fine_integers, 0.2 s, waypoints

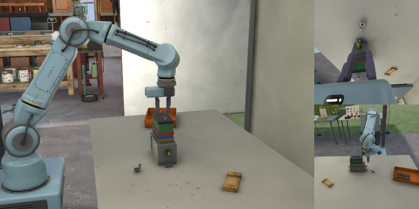R 579 -5 945, 0 1 -100, 100 -1 0, 28. Camera 284 -1227 1292, 20 95 -25, 98 -21 -2
57904,-479,94470,-22199,-22071,-138,2789

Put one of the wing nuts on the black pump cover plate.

58093,1752,90082,-22313,-22053,-135,2789
